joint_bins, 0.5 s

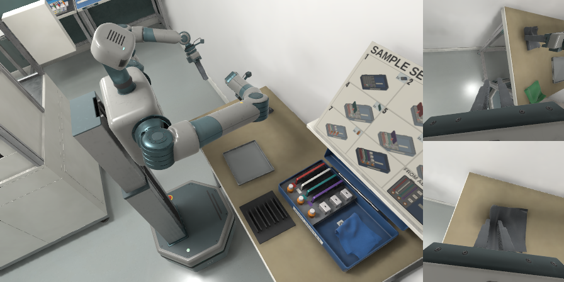R joints 75 -9 -104 75 53 -74 87, 635 183 19, 42 1 -91, 11 -99 4, 21. L joints 62 89 -80 110 107 -58 14, 461 470 117, 14 -42 -89, 0 -90 43, 23. Torso joints 748. Base. Camera 135 -803 1078, 12 63 -77, 90 -40 -18

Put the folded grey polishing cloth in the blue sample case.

128 132 128 132 127 128 128 18 128 128 128 128 128 128 128 46 128 128 128 128
